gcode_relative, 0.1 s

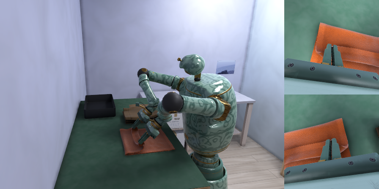R 504 -97 53, 67 0 -74, 3 -100 2, 4. L 492 99 52, 67 0 -74, 2 -100 2, 4. Base. Camera 685 1132 677, -18 -94 -30, -98 18 1

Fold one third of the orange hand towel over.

T1 G91 G1 X-1.1 Y0.4 Z-3.6 A0.1 B-0.1 C-0.5 S4.0
T2 G91 G1 X-1.3 Y0.3 Z-3.5 A0.0 B-0.6 C-0.1 S4.0
